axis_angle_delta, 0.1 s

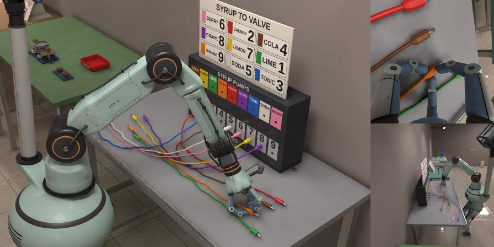R 434 -370 8, 11 -53 -84, -78 -57 26, 21, tips 0 -18 133, 16 9 133, -16 9 133. Base. Camera -477 -1204 1101, 52 68 -52, 79 -61 0

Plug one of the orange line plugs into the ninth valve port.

position: 0.0 0.0 -0.2; gripper: 1.4; thumb: 0.0 0.3 0.0; index: -0.1 0.0 0.0; middle: 0.5 -0.3 0.0
base: 0.0 0.0 0.0
